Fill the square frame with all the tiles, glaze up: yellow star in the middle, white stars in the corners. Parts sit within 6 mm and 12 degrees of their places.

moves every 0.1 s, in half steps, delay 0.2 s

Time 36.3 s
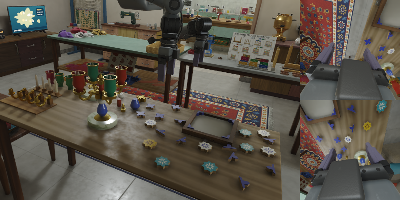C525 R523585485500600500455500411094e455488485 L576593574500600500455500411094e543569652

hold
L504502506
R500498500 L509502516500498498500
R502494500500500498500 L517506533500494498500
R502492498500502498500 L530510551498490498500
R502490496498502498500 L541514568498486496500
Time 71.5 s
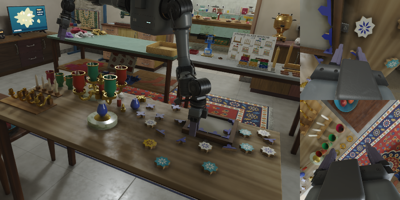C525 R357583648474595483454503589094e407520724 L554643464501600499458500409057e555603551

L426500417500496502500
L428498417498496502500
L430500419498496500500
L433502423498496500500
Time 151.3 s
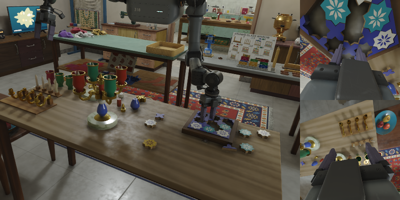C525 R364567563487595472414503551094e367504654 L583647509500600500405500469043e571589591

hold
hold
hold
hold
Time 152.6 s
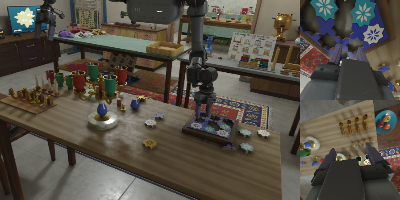C525 R364567563487595472414503551094e367504654 L570643507502600498403501475047e578589590

L395500485498524500500
L393500485498524500500
L393500485500524502500
L393498487502522502500e460500456
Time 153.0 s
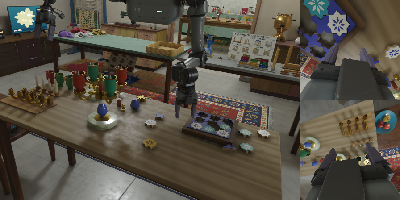C525 R364567563487595472414503551094e367504654 L547643504503600496400502493068e576589583

L393500487502522502500e454498456
L401502486500522502500e448498464
L411502490502518502500
L428508493504512502500
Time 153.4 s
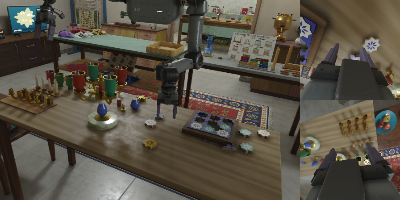C525 R364567563487595472414503551094e367505654 L524643501501600497401502510068e566589574

L444514494504506502500
L466514497502502502500
L484512499
L494508498
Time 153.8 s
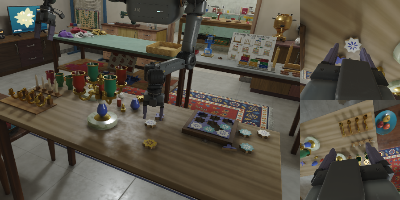C525 R364567563486595472414503551094e367505654 L511646500500600500401500516068e556588571

hold
hold
hold
hold
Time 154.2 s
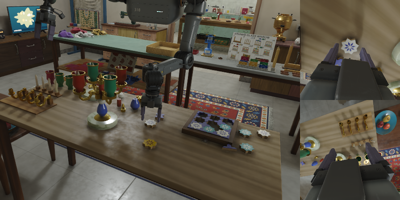C525 R364567563487595472414503551094e367505654 L510647499500600499401500516068e554587571

hold
hold
L502500498
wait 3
L500508500
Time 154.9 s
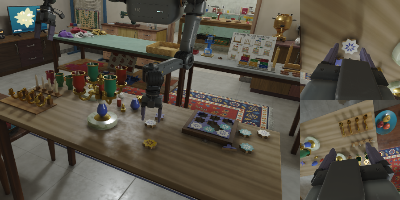C525 R364567563487595472414503551094e367505654 L510647499500600499401500516068e554587571

L500518500
L500520500
L500514500
L500508500
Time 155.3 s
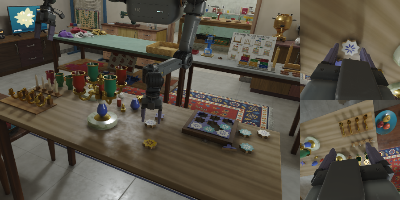C525 R364567563487595472414503551094e367505654 L510650499500600500401500516068e552587572

hold
hold
L500500500502500500484
hold
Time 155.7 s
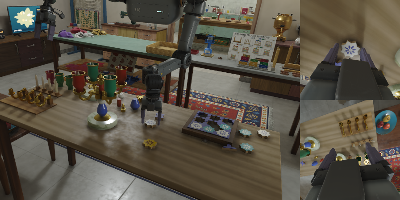C525 R364567563487595472414503551094e367505654 L510651499500600499401500516068e551587573

hold
hold
L500498500
L500488500
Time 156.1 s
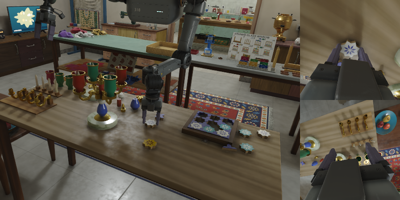C525 R364567563487595472414503551094e367505654 L510651499500600500401500516057e551587572

L504474500498500500495
L516454501494500500500
L536444506492500498500
L567460517492498496500
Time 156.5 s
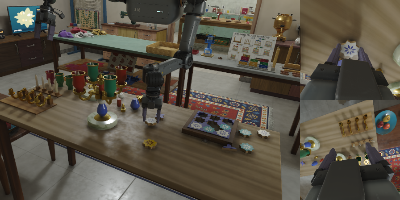C525 R364567563487595472414503551094e367505654 L512645499500600498401500516057e557588571

L593484528494496498500
L606496533496496498500
L608500533500496498500
L605500529502496498500
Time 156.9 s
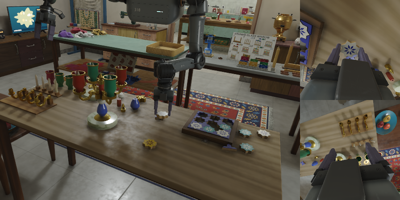C525 R364567563487595472414503551094e367505654 L530639505502600493401503514057e575589578

L605500529502494498500e538494552
L605500531504494500500e528494553
L603502532506496500500e516496553
L597502530506496500500e504496548
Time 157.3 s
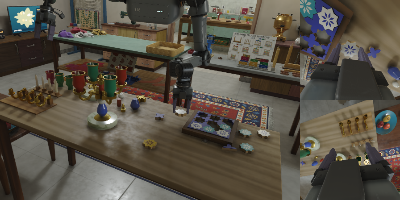C525 R364567563487595472414503551094e367504654 L554639511502600495401503510057e584587591

L591502526506496502500e496496538
L575506523506498502500e487500529
L557508518504498502500e485502519
L537510512e484502511
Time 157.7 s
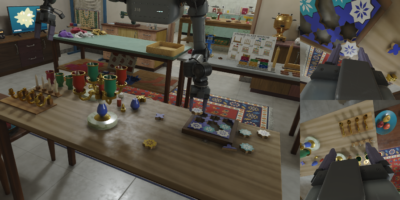C525 R364567563487595472414503551094e367504654 L574640518501600499400501508057e582587600

L520510507e488502507
hold
hold
hold
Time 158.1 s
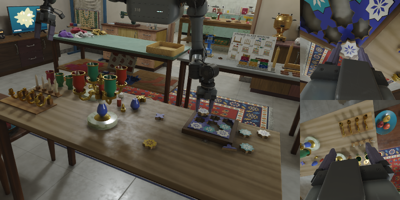C525 R364567563487595472414503551094e367505654 L579642519500600500400500507057e580587602

L500504498500502500500
L500510498
L500514498
L500514498
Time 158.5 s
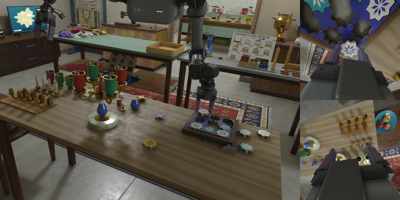C525 R364567563487595472414503551094e367505654 L579643519500600500400500508057e578588602

L498514500
L500512500
L500508500
L500504500500500500510
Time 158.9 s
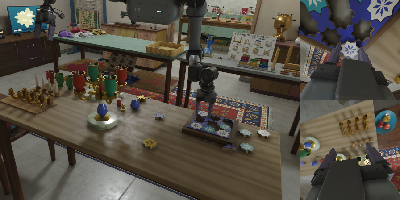C525 R364567563487595472414503551094e367505654 L579646519500600500400500508057e574588601

L502502500500500500505
L502500500
hold
hold
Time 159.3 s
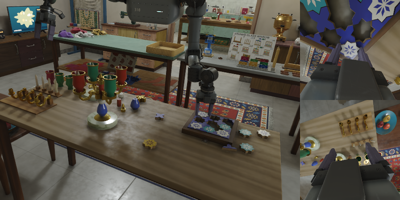C525 R364567563487595472414503551094e367505654 L579646519500600500400500508067e573588601

hold
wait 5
L498500500
hold
hold
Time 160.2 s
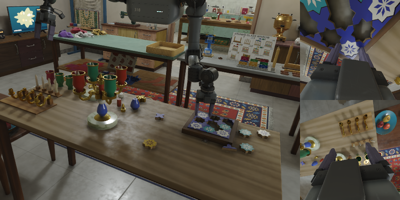C525 R364567563487595472414503551094e367505654 L579646519500600500400500508062e573588601

hold
L496490500
L488480499
L462482498500502500500
L428488499500504500493
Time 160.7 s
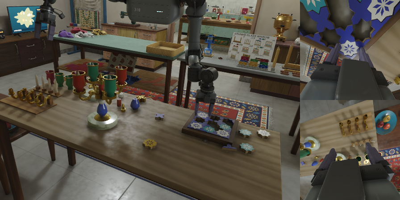C525 R364567563487595472414503551094e367505654 L578645519500600500400500508062e576588601

L398496498500506500500
L380498497498508500500
L374500498498510500500e508502454
L374500498496510500500e498504446
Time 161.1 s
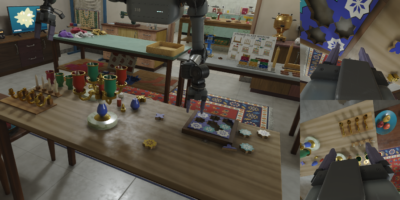C525 R364567563487595472414503551094e367505654 L561643519501600500401501511055e582587597

L384500495496508502500
L400502496498506502500
L420508498500504502500
L440512499
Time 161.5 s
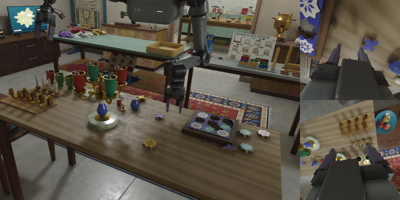C525 R364567563487595472414503551094e367504654 L535643518501600497402502518055e580588586

L462514502504502502500
L478512503
L492506500502500502500
L498502500
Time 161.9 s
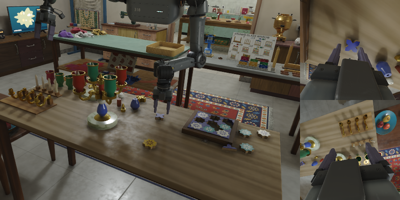C525 R364567563487595472414503551094e367504654 L523646518501600499402501520055e573589584

hold
hold
hold
hold
L500500498
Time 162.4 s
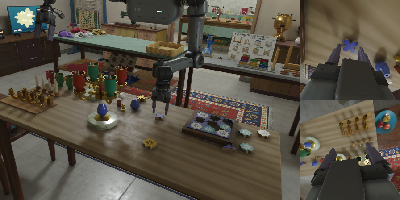C525 R364567563487595472414503551094e367504654 L523646518500600500402500520055e572589585

hold
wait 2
L502510498
L500518498
L498518502
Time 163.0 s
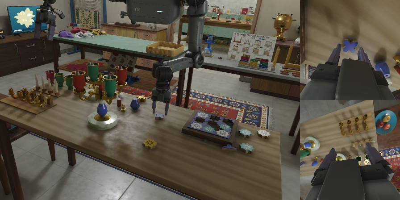C525 R364567563487595472414503551094e367504654 L523647518500600500402500520055e571589585

L500514502500500500485
L502510500
hold
L500500500
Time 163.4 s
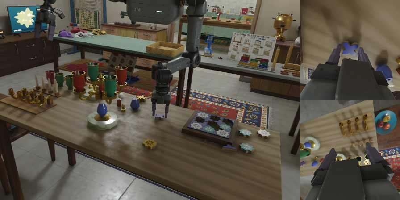C525 R364567563487595472414503551094e367504654 L523651518500600500402500520055e567590588

hold
hold
L500498500
L500488500500500500495
L502476498
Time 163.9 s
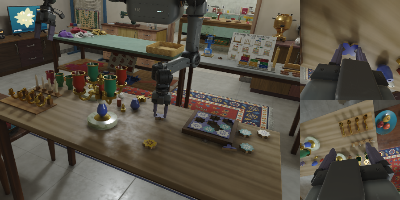C525 R364567563487595472414503551094e367504654 L523651518500600500402500520043e568590588

L512458491496500498500
L527446485492496498500
L563458469492486498500
L592480456492478498500e536494496
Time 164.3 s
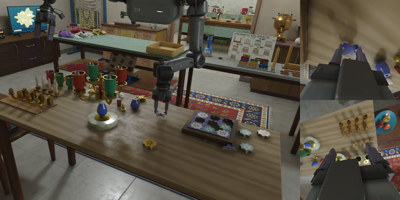C525 R364567563487595472414503551094e367504654 L526642516501600496402501518043e578589582

L608492451496474496500e518496503
L612498449498472496500e506498502
L614500449500472498500e496500496
L614500449502472500500e491502484
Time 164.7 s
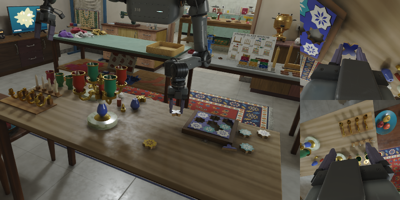C525 R364567563487595472414503551094e367504654 L548639506503600493400503500043e582588583

L612500449504472500500
L608500451504472500500
L594500458504476502500
L581502464504482504500
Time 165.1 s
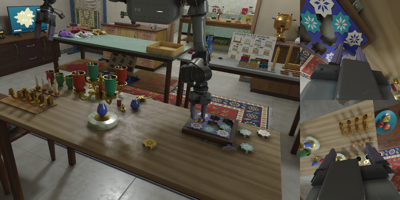C525 R364567563487595472414503551094e367504654 L573639495504600497402503478043e580588578

L563506471504488504500
L547508478502494504500
L531510487
L518508493500500500500
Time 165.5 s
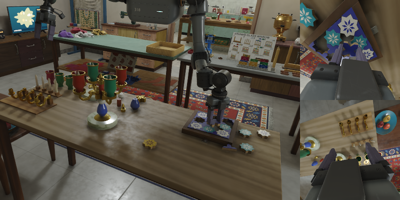C525 R364567563487595472414503551094e367504654 L588640488500600500405500469043e576587570

hold
L502500498
hold
hold
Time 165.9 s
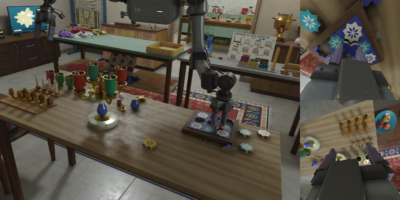C525 R364567563487595472414503551094e367504654 L590641487500600500405500468043e575587569

L498504498
L500510498
L500514498500502500500
L500516500
L500514500
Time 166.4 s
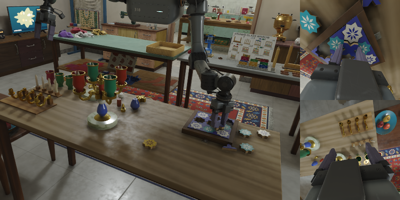C525 R364567563487595472414503551094e367504654 L590644487500600500405500469043e573587568

L500510500
L500506498500498500500
L502504498500498500510
L502502500500500500504
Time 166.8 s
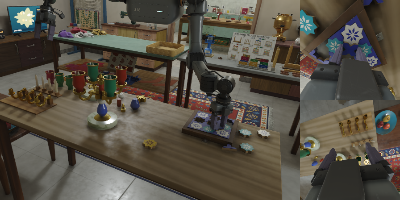C525 R364567563487595472414503551094e367504654 L590646487500600500405500469043e570587567

hold
hold
hold
hold
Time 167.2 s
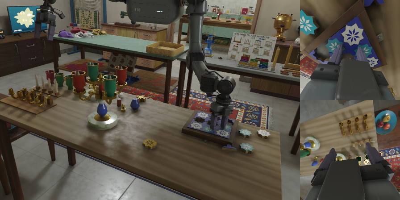C525 R364567563487595472414503551094e367504654 L590646487500600500405500469047e570587567

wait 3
L502490496
L508480490500502500500
L527482469500510500500
L544488446500518500521
L555492426500528500500
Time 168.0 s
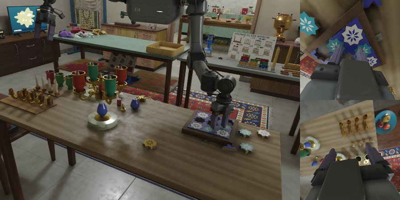C525 R364567563487595472414503551094e367504654 L592644485500600500404500470047e572586564

L563496419500534500500
L563500421500534500500
L559504427500530500500
L549508440498524500500
